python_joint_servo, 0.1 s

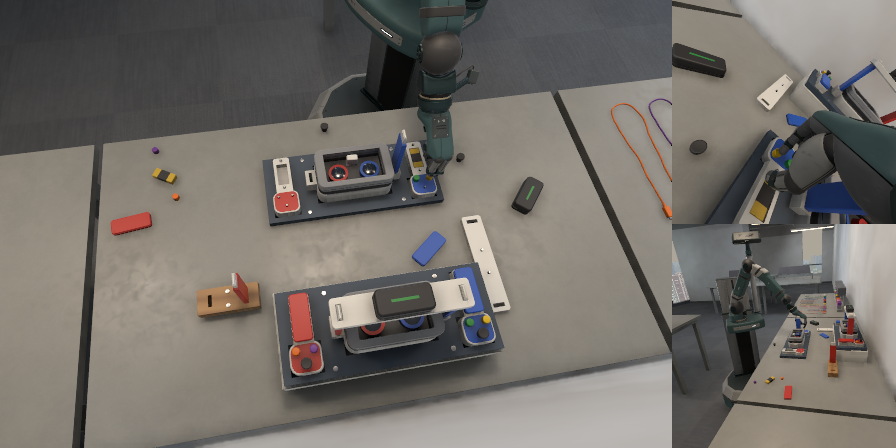R joints -57 21 118 7 -2, 332 440 64, -2 -6 -100, 53 85 -6, 17, tips 15 25 124, 15 69 125, 7 43 74. Torso joints 487. Base. Camera 806 658 826, -27 -28 -92, -77 64 3
arm.servo_j([-0.990, 0.369, 2.064, 0.121, -0.031])
arm.gripper.move(0.017)
arm.move_thumb(0.015, 0.025, 0.124)
arm.move_index(0.015, 0.069, 0.125)
arm.move_middle(0.007, 0.043, 0.074)
torso.move(0.487)
base.move(0.000, 0.000, 0.000)

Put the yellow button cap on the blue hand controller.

arm.servo_j([-0.991, 0.399, 2.061, 0.022, -0.030])
arm.gripper.move(0.015)
arm.move_thumb(0.015, 0.028, 0.124)
arm.move_index(0.015, 0.065, 0.125)
arm.move_middle(0.006, 0.043, 0.074)
